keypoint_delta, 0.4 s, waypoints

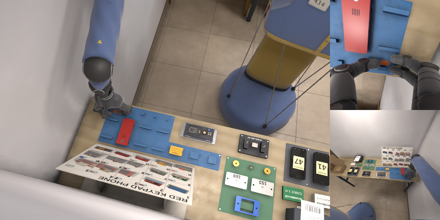R -244 997 406, -2 100 0, -99 -2 15, 23, tips 0 -23 158, 15 22 160, -15 22 160. Base. Camera 1012, -2 92 38, 100 3 0

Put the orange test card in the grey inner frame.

R499515501496500502505500502t500500500i500500500m500500500 B500500500
